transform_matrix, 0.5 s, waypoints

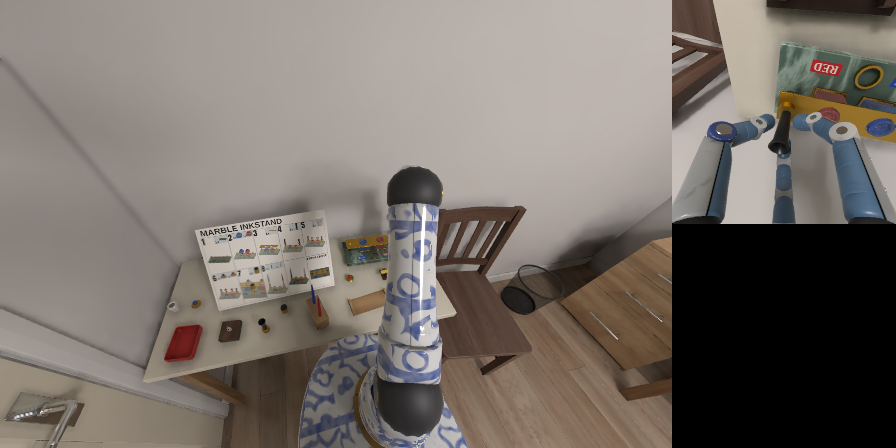R 586 -253 924, 23 -13 -96, 42 91 -2, 25, tips 0 -20 147, 17 10 146, -18 10 147. Base. Camera 19 132 1599, 69 -16 -70, -23 -97 0
matrix: -0.875 0.423 0.235 0.586 0.403 0.906 -0.130 -0.253 -0.268 -0.020 -0.963 0.924; gripper: 0.025; thumb: 0.000 -0.020 0.147; index: 0.017 0.010 0.146; middle: -0.018 0.010 0.147
base: 0.000 0.000 0.000

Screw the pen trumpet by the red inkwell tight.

matrix: -0.873 0.427 0.234 0.586 0.407 0.904 -0.131 -0.253 -0.268 -0.019 -0.963 0.923; gripper: 0.011; thumb: 0.000 -0.012 0.147; index: 0.011 0.006 0.147; middle: -0.011 0.006 0.147
